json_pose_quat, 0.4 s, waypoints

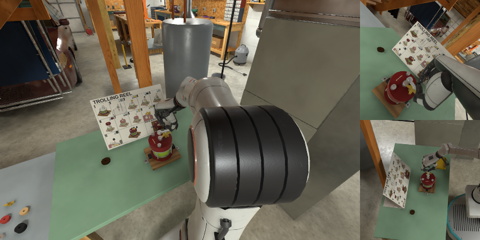R 536 -158 197, 4 0 -100, 98 19 4, 1, tips 25 50 155, 26 80 157, 9 64 90, -14 60 81, -31 59 74. Base. Camera 12 108 722, 64 -43 -63, -56 -83 0
{"arm": {"position": [0.536, -0.158, 0.197], "rotation": [0.013, 0.636, 0.772, 0.012], "gripper": 0.001, "thumb": [0.025, 0.050, 0.155], "index": [0.026, 0.080, 0.157], "middle": [0.009, 0.064, 0.090], "ring": [-0.014, 0.060, 0.081], "little": [-0.031, 0.059, 0.074]}, "base": [0.000, 0.000, 0.000]}

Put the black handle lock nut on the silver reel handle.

{"arm": {"position": [0.536, -0.159, 0.187], "thumb": [0.024, 0.054, 0.153], "index": [0.027, 0.076, 0.155], "middle": [0.009, 0.063, 0.090], "little": [-0.030, 0.059, 0.074]}}
